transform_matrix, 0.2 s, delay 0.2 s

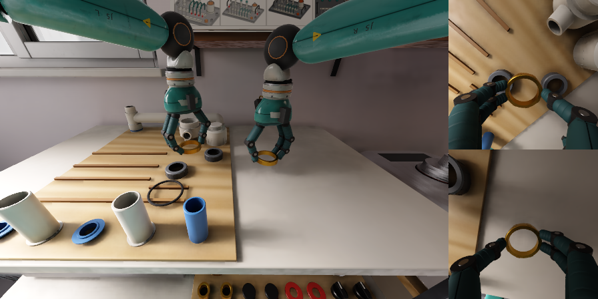R 538 -114 58, 0 -1 -100, 34 -94 1, 51, tips 0 -35 145, 12 33 146, -12 34 146. L 560 95 79, 1 0 -100, 65 -76 1, 52, tips 0 37 145, 12 -32 146, -12 -32 146. Base. Head 0 30. Camera 198 0 268, 87 0 -50, 0 -100 0
right matrix: 0.941 0.338 -0.001 0.538 0.338 -0.941 -0.008 -0.114 -0.004 0.007 -1.000 0.058; gripper: 0.051; thumb: 0.000 -0.035 0.145; index: 0.012 0.033 0.146; middle: -0.012 0.034 0.146
left matrix: 0.763 0.646 0.011 0.560 0.646 -0.763 -0.001 0.095 0.007 0.008 -1.000 0.079; gripper: 0.052; thumb: 0.000 0.037 0.145; index: 0.012 -0.032 0.146; middle: -0.012 -0.032 0.146
base: 0.000 0.000 0.000
head: 0.000 0.522

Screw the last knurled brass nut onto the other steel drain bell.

right matrix: 0.941 0.338 -0.003 0.549 0.338 -0.941 -0.009 -0.214 -0.006 0.008 -1.000 0.064; gripper: 0.037; thumb: 0.000 -0.018 0.141; index: 0.012 0.019 0.144; middle: -0.012 0.020 0.144
left matrix: 0.765 0.644 0.010 0.560 0.644 -0.765 -0.005 0.095 0.005 0.011 -1.000 0.079; gripper: 0.037; thumb: 0.000 0.021 0.142; index: 0.012 -0.019 0.143; middle: -0.012 -0.018 0.143
